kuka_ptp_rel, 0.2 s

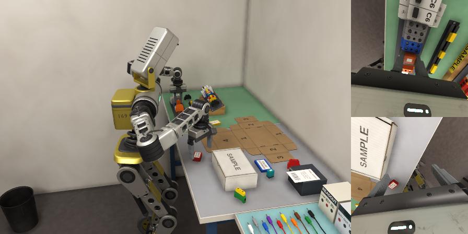R joints 107 79 -90 130 -76 101 -86, 309 -303 175, 0 0 -100, -67 -74 0, 110. L joints 81 123 -91 122 88 -80 -80, 187 512 69, 0 3 -100, 98 19 0, 27. Torso joints 398. Base. Camera 261 -1443 896, -4 90 -44, 100 3 -4

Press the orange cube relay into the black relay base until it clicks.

R: PTP_REL {A1 0.02, A2 -0.25, A3 0.01, A4 -0.10, A5 0.05, A6 0.05, A7 0.15}
L: PTP_REL {A1 0.42, A2 -0.04, A3 -1.17, A4 -1.82, A5 2.30, A6 1.25, A7 -2.26}
L: GRIP(16.6)
